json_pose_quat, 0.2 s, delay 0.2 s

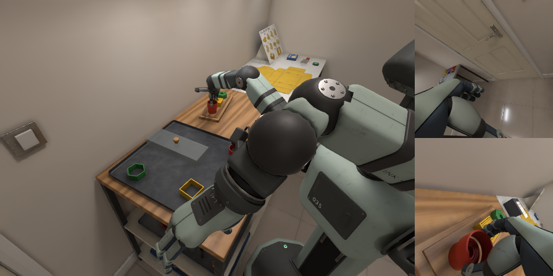R 156 -816 937, 1 -1 -100, -48 -88 0, 55, tips 12 5 104, 20 72 105, 5 73 105, -8 36 47. L 519 40 1224, 0 0 -100, -100 0 0, 81, tips 13 10 103, 18 -89 104, 3 -89 105, -11 -90 102. Base. Camera 557 188 1547, -27 -73 -63, -94 35 0
{"right": {"position": [0.156, -0.816, 0.937], "rotation": [0.003, 0.969, -0.247, 0.006], "gripper": 0.055, "thumb": [0.012, 0.005, 0.104], "index": [0.020, 0.072, 0.105], "middle": [0.005, 0.073, 0.105], "ring": [-0.008, 0.036, 0.047]}, "left": {"position": [0.519, 0.040, 1.224], "rotation": [0.000, -0.707, 0.707, 0.001], "gripper": 0.081, "thumb": [0.013, 0.010, 0.103], "index": [0.018, -0.089, 0.104], "middle": [0.003, -0.089, 0.105], "ring": [-0.011, -0.090, 0.102]}, "base": [0.000, 0.000, 0.000]}

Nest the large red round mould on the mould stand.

{"right": {"position": [0.156, -0.816, 0.928], "rotation": [0.002, 0.969, -0.247, 0.007], "gripper": 0.040, "thumb": [0.013, 0.018, 0.104], "index": [0.020, 0.066, 0.105], "middle": [0.005, 0.067, 0.105]}, "left": {"position": [0.520, 0.040, 1.224]}}
